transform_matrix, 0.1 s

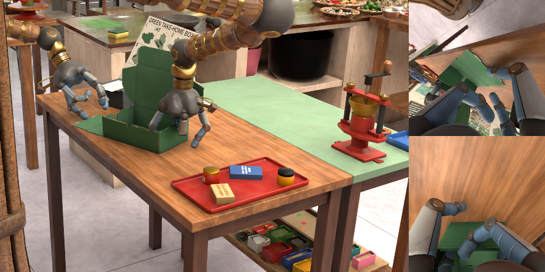R 581 -19 19, -1 4 -100, -81 59 3, 84, tips 0 -44 178, -26 -1 113, 2 59 179, -58 0 179. L 525 342 44, 11 -66 -74, -11 73 -67, 84, tips 0 44 178, -26 0 114, 0 -59 179, -59 1 179. Base. Camera -630 -1225 724, 69 63 -37, 68 -73 4
right matrix: -0.592 -0.806 -0.006 0.581 -0.806 0.591 0.040 -0.019 -0.029 0.028 -0.999 0.019; gripper: 0.084; thumb: 0.000 -0.044 0.178; index: -0.026 -0.001 0.113; middle: 0.002 0.059 0.179; ring: -0.058 0.000 0.179
left matrix: -0.987 -0.114 0.110 0.525 -0.159 0.735 -0.659 0.342 -0.005 -0.669 -0.744 0.044; gripper: 0.084; thumb: 0.000 0.044 0.178; index: -0.026 0.000 0.114; middle: 0.000 -0.059 0.179; ring: -0.059 0.001 0.179
base: 0.000 0.000 0.000

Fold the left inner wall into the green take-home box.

right matrix: -0.590 -0.807 -0.002 0.580 -0.807 0.590 -0.001 -0.022 0.003 0.001 -1.000 0.007; gripper: 0.083; thumb: 0.000 -0.045 0.178; index: -0.025 -0.001 0.118; middle: 0.004 0.057 0.180; ring: -0.061 -0.002 0.180
left matrix: -0.988 -0.114 0.109 0.526 -0.158 0.735 -0.659 0.333 -0.005 -0.668 -0.744 0.040; gripper: 0.085; thumb: 0.000 0.045 0.179; ring: -0.059 0.000 0.179
base: 0.000 0.000 0.001
